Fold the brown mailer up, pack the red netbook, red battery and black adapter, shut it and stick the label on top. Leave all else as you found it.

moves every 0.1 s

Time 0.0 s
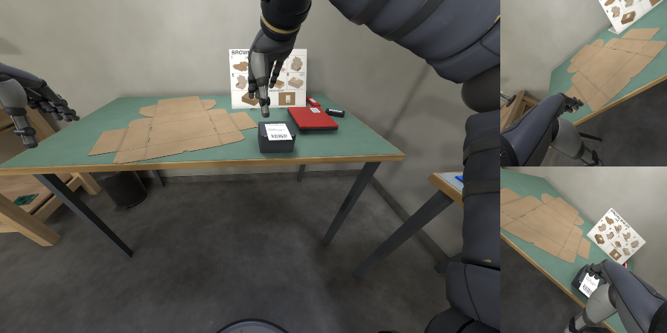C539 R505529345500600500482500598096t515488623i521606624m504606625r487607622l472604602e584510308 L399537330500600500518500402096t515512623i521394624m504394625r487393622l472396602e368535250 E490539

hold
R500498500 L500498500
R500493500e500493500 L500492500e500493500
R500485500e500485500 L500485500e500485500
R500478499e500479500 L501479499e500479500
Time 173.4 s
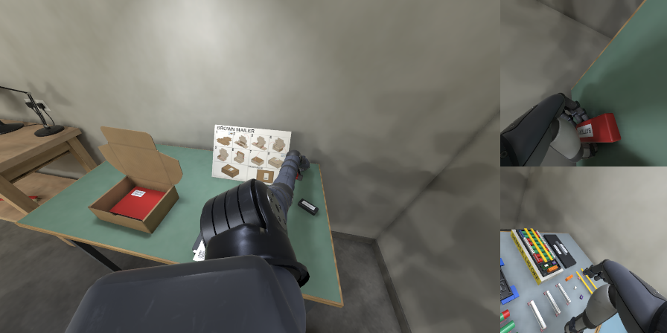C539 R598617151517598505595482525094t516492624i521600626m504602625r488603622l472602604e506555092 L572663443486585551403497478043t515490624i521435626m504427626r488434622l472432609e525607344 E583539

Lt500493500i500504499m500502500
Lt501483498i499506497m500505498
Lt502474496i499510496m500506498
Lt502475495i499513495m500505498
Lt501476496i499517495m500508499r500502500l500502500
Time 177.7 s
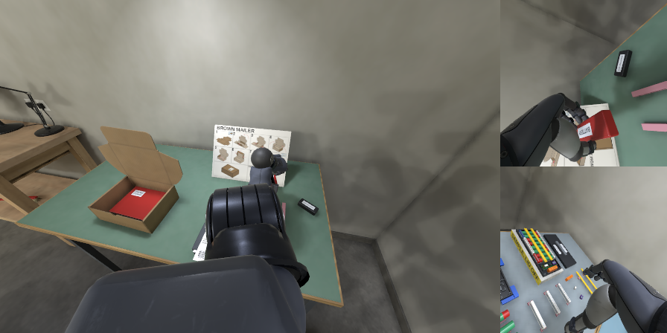C539 R598617151517598505595482525094t516492624i521600626m504602625r488603622l472602604e506555092 L522624390479585549407498464036t515485624i520436626m504431625r488440622l472439609e501635305 E583539

L448497498500494500500e480500497
L448498496499494501500e480500497
L450498491499492501500t499476495e482501493
L451497486500490500500e485502489
L452497483500488500500e487502486
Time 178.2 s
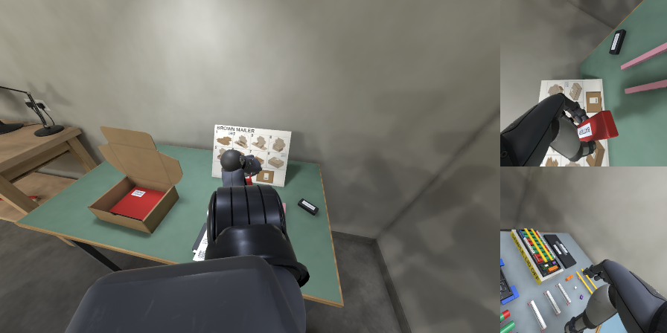C539 R598617151517598505595482525094t516492624i521600626m504602625r488603622l472602604e506555092 L495622386473585545412498452036t514485624i520436626m504431625r488440622l472439609e492635302 E583539

L452496482500487501500e488501486
L453497481500487501500e488500487
L453497481500487501500e488500488
L453498481500488500500e488500489
L452497481500488500500e487499490
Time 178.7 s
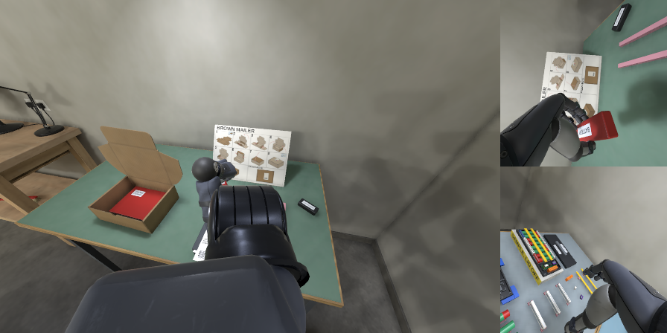C539 R598617151517598505595482525094t516492624i521600626m504602625r488603622l472602604e506555092 L469621376463585538426498433036t513485624i520436626m504430625r488440622l472439609e485635295 E583539

L452497481499487500500e486498491
L452497482499487500500e485498492
L452497482500487501500e486497493
L453497481500487501500e486497493
L453497481500487501500e485496494
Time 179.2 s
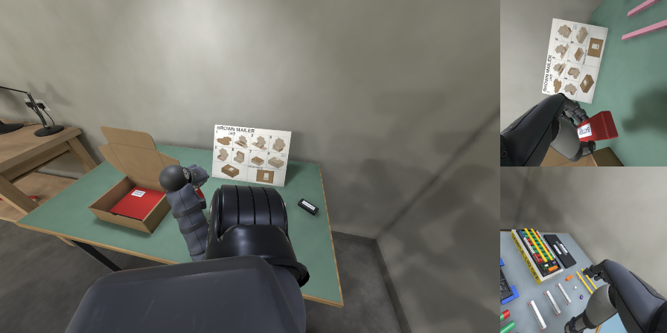C539 R598617151517598505595482525094t516492624i521600626m504602625r488603622l472602604e506555092 L443620365455585528444498417036t513485624i520436626m504430625r488440622l472439609e478634290 E583539

L452498483500488500500t502476495e484496496
L452500489500487500500e484495500
L452502498500486501500e484494505
L452505508500486501500e484494511
L452508515500486500500e484493516
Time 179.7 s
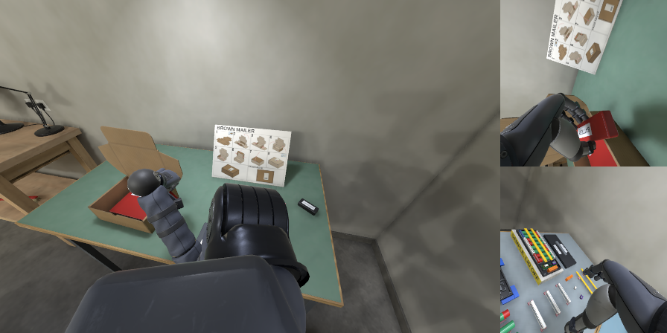C539 R598617151517598505595482525094t516492624i521600626m504602625r488603622l472602604e507555092 L419620361450585518463498407036t514485624i520436626m504430625r488440622l472439609e469631292 E583539

L452509518500485500500e484491519
L452508518500485501500e484490520
L452508518500485501500e484489521
L452508518500485501500e482487519
L452509519500486501500e473482509
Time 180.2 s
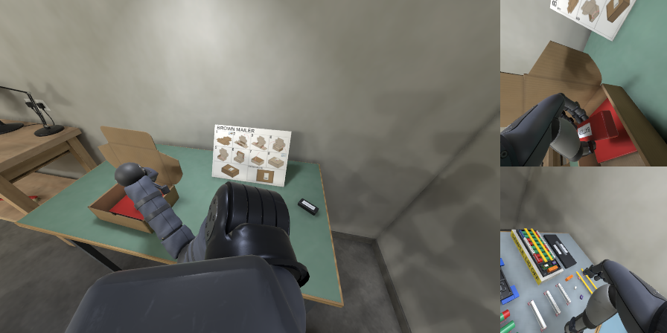C539 R598617151517598505595482525094t516492624i521600626m504602625r488603622l472602604e506555092 L390626370448585502492498400036t514485624i520436626m504430625r488440622l472439609e460625302 E583539

L451509519500486501500e464477499
L451508519500486501500e461473497
L454507517500486501500e464471500
L472504511500491501500e478480501
L491501504
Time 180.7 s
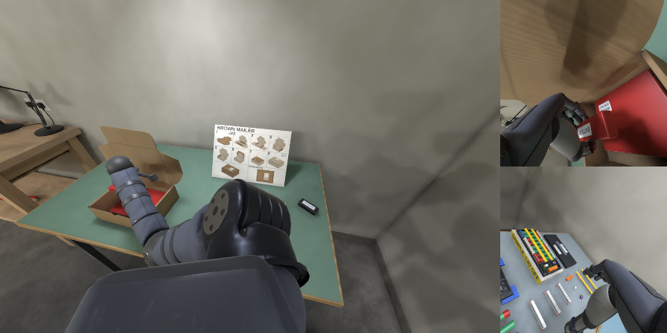C539 R598616151517598505595482525094t516492624i521600626m504602625r488603622l472602604e507555092 L368630377449585489515497401036t514485624i520436626m504430625r488440622l472439609e442612303 E583539

hold
hold
hold
hold
L501516506500503501500e498499494
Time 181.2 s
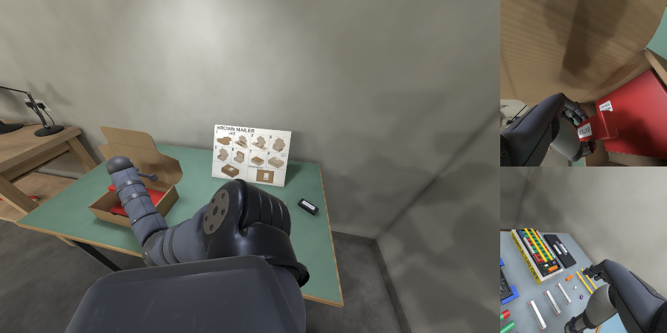C539 R598617151517598505595482525094t516492624i521600626m504602625r488603622l472602604e507555092 L367630378448585489516497401036t514485624i520436626m504430625r488440622l472439609e442612302 E583539

L504532512500506501500e499500493
L504540513500507500500e503503498
L504539513500507500500e505505504
L503535508500505500500e506505504
L502530503e506505503
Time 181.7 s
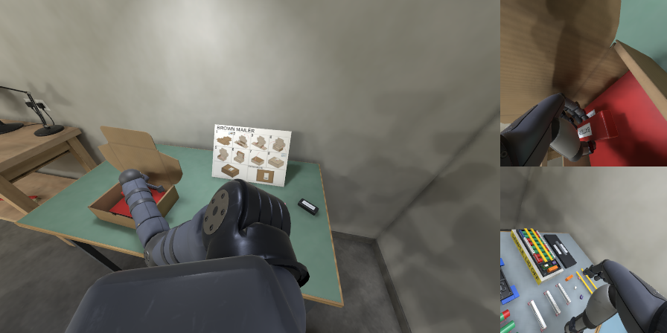C539 R598616151517598505595482525094t516492624i521600626m504602625r488603622l472602604e506555092 L369647384447585494506497400036t514485624i520436626m504430625r488440622l472439609e443613302 E583539

L501522500
L501514499
L500506500
hold
L500501500
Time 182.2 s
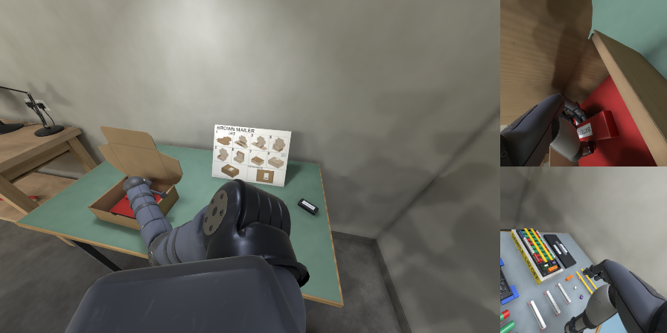C539 R598617151517598505595482525094t516492624i521600626m504602625r488603622l472602604e506555092 L369656384447585495505497400036t514485624i520436626m504431625r488440622l472439609e445615303 E583539

hold
Lt501482497i500513496m501505498
Lt500494500i500504499m500502500
Lt500501500i500499500m500499500r500499500l500499500
Lt500502500i500498500m500498500r500497500l500497500
Lt500502500i500497500m500496500r500496500l500496500
L500501500t500503500i500496500m500495500r500495500l500495500
Lt501509500i500482499m500489500r500487500l500483500
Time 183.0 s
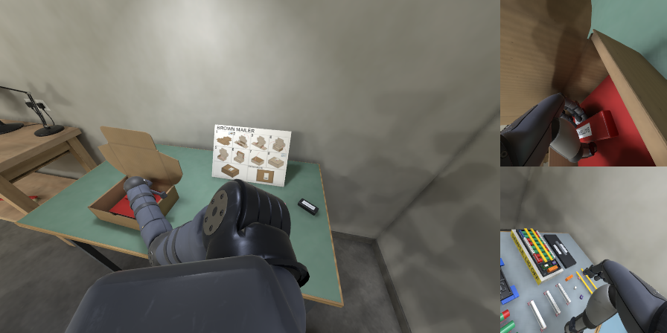C539 R598617151517598505595482525094t516492624i521600626m504602625r488603622l472602604e506555092 L369656384447585495505497400046t514489624i520432626m504425625r488435622l472433609e445615303 E583539

Li500478499m500487500r500481500l500480501
Lt501503500i501478498
Lt500499500i501492499r500488500l501494500
Lt500498500i500501500l501496499
Lr500496500
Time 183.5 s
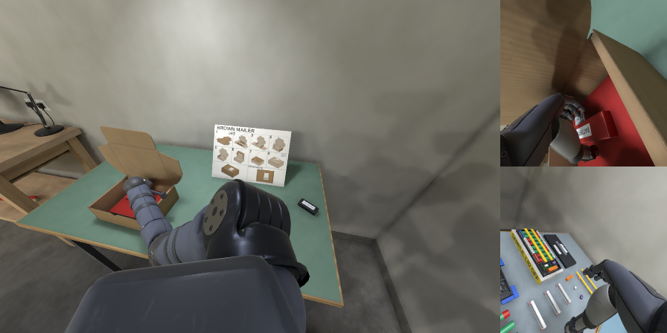C539 R598616151517598505595482525094t516492624i521600626m504602625r488603622l472602604e506555092 L369656384447585495505497400067t515494624i521410625m504414625r488415622l472414610e445615303 E583539

L500496500t500499500i500504501
L500480499
L499463497
L497453491e490492492
L499452485e491493489
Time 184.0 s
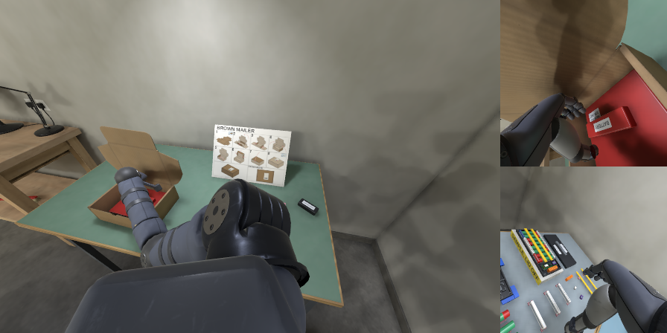C539 R598617151517598505595482525094t516492624i521600626m504602625r488603622l472602604e506555092 L368643382447585495505497400064t515493624i521414626m504414625r488413622l473411609e442613300 E583539

L514460483500502498500e496500484
L531472483500504497500e503507480
L543479484499506497500e509511479
L548481485499507497500
L549483485499507496500
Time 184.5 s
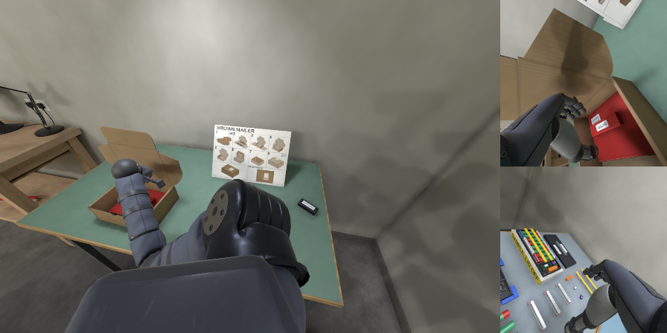C539 R598617151517598505595482525094t516492624i521600626m504602625r488603622l472602604e506555092 L387626373450587500495497400064t515493624i521414626m504414625r488413622l473411609e444616290 E583539

L549484484499506496500
L549483484499506496500e509508487
L549483485498506496500e508507490
L548482485498507496500e507505492
L549484487499506496500
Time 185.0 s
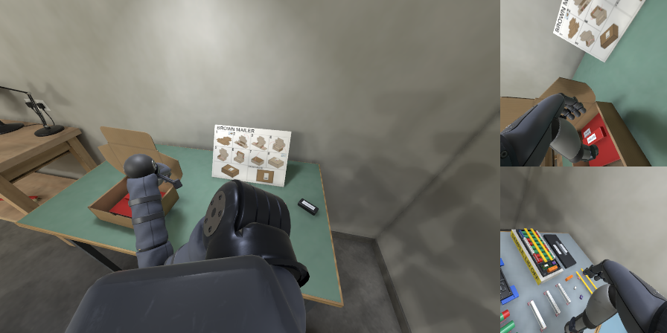C539 R598617151517598505595482525094t516492624i521600626m504602625r488603622l472602604e506555092 L413616364455589503484496401064t515493624i521414626m504414625r488413622l473411609e448620283 E583539

L549489496499504497500
L550495507
L550499516500499499500
L550501521500498500500e514510525
L550502523500498500500e515509529
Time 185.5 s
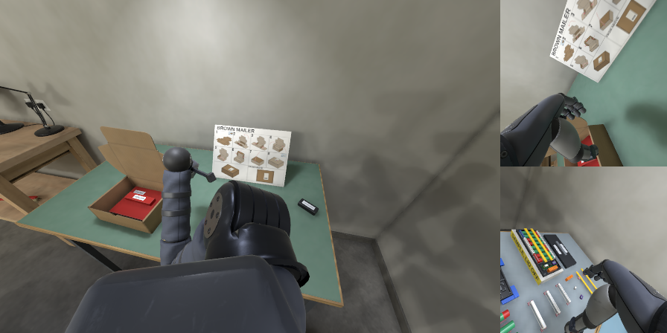C539 R598617151517598505595482525094t516492624i521600626m504602625r488603622l472602604e506555092 L440615370457590503483495402064t515493624i521414626m504414625r488413622l473411609e454624288 E583539

L550501523500498501500e515507530
L550501522500498501500
L550501522501498501500
L550501522501498501500
L549502522500498501500
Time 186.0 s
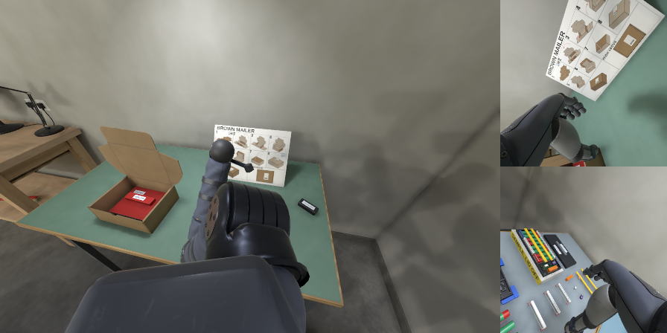C539 R598617151517598505595482525094t516492624i521600626m504602625r488603622l472602604e506555092 L464615381455589502487496401064t515493624i521414626m504414625r488413622l473411609e462626305 E583539

L549502522500498500500
L549502522500498500500
L550501521501498501500
L550502521
L549504518500500500500
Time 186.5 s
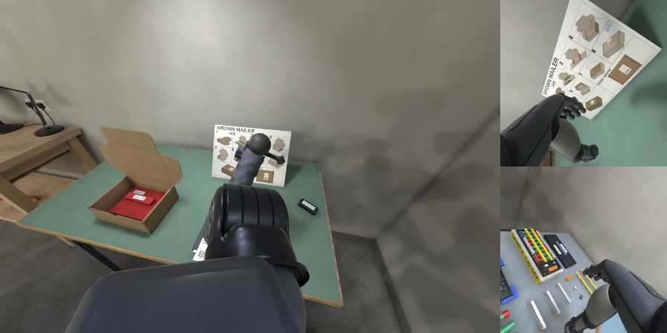C539 R598617151517598505595482525094t516492624i521600626m504602625r488603622l472602604e506555092 L491616393453588501491496400064t515493624i521414626m504414625r488413622l473411609e474624322 E583539

L548507513499502499500
L548513503499507496500e518502506
L547519494499513493500
L546522489499515492500
L546523488498515491500
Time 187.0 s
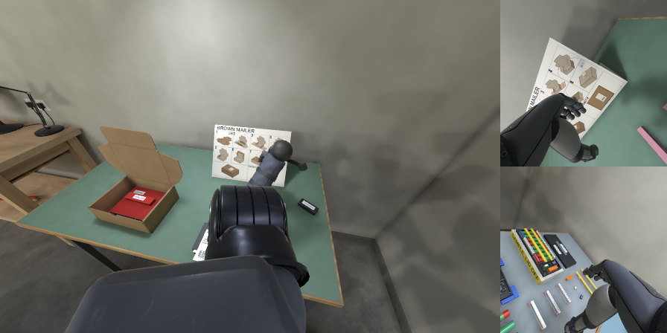C539 R598617151517598505595482525094t516492624i521600626m504602625r488603622l472602604e507555092 L519625393462592507473496404064t515493624i521414626m504414625r488413622l473411609e484626324 E583539

L546523488498515491500
L546524489498515492500
L546524489498515492500
L546523489498515492500
L545522489499515491500
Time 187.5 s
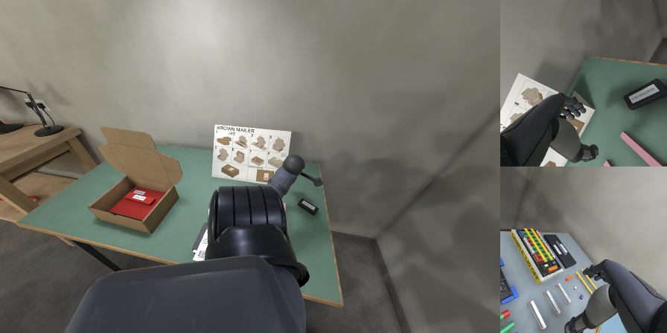C539 R598617151517598505595482525094t516492624i521600626m504602625r488603622l472602604e506555092 L545638387478597511447498415064t515493624i521414626m504414625r488413622l473411609e490630317 E583539

L545523490499515491500
L545523490498515492500
L542521491498514493500
L526514494499509495500
L509505498
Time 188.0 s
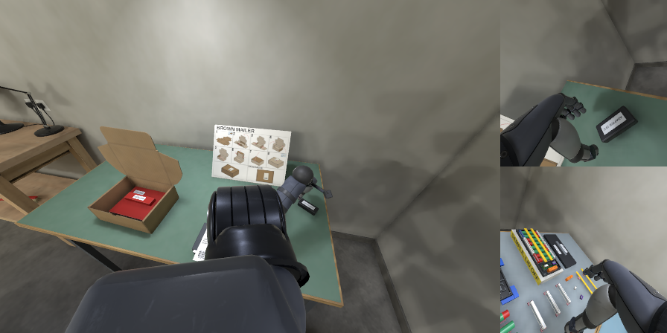C539 R598617151517598505595482525094t516492624i521600626m504602625r488603622l472602604e506555092 L564648383492599512430503429064t515493624i521414626m504414625r488413622l473411609e495632314 E583539

hold
hold
hold
hold
L507513492t500495500i500504500m500505500r500505500l500504500
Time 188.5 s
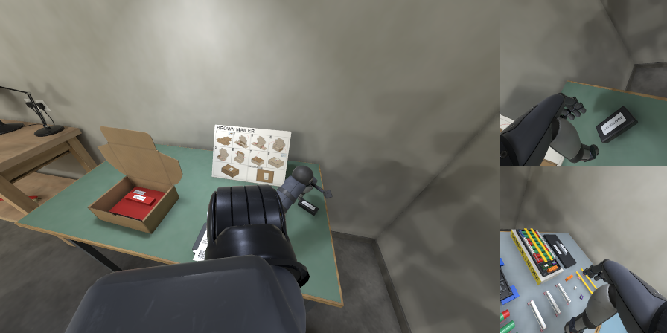C539 R598617151517598505595482525094t516492624i521600626m504602625r488603622l472602604e506555092 L564648383492599512430504429064t515493624i521414626m504414625r488413622l473412609e495632314 E583539

L514525485
L516529483t500495500m500505500r500505500l500504500
L513525486t500496500i500504500m500505500r500505500l500504500
L508523491t500496500i500504500m500505500r500505500l500504500
L504518496t500496500i500505500m500505500r500505500l500504500
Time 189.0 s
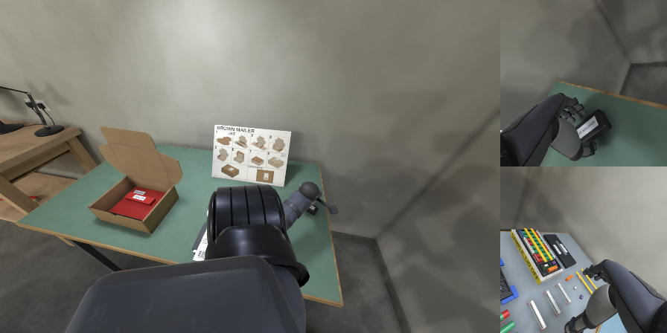C539 R598617151517598505595482525094t516492624i521600626m504602625r488603622l472602604e506555092 L571662376492599512430503429049t515485624i521421626m504423625r488422622l473419609e497634306 E583539

L501511499t500496500i500505500m500505500r500505500l500504500
Lt500496500i500506500m500505500r500505500l500504500
Lt500496500i500506500m500505500r500505500l500504500
Lt500496500i500506500m500505500r500506500l500504500
Lt500501500i500506500m500505500r500506500l500504500
